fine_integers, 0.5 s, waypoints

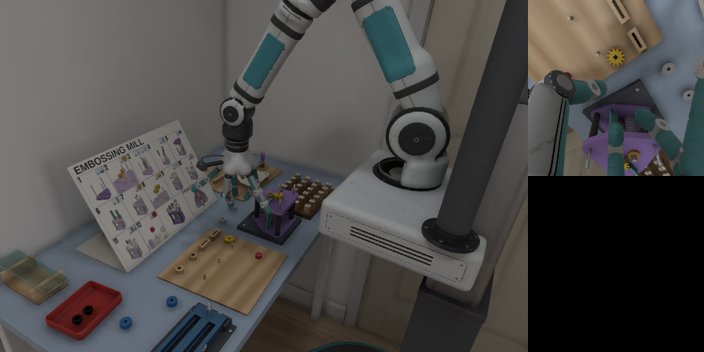R 467 78 148, 0 0 -100, 15 -99 0, 43, tips 0 -29 146, 113 -37 129, 17 24 146, -17 24 147, -113 -37 129. Base. Camera -65 792 686, 47 -75 -46, -83 -55 5
46654,7838,14846,31290,2386,-70,4291,0,-2920,14621,11285,-3657,12921,1722,2407,14637,-1745,2387,14655,-11274,-3705,12917,0,0,0

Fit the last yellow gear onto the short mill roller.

47476,9706,6730,31394,1079,26,4285,0,-2877,14621,11111,-3636,13060,1722,2423,14633,-1744,2402,14651,-11277,-3677,12906,-5,-5,1
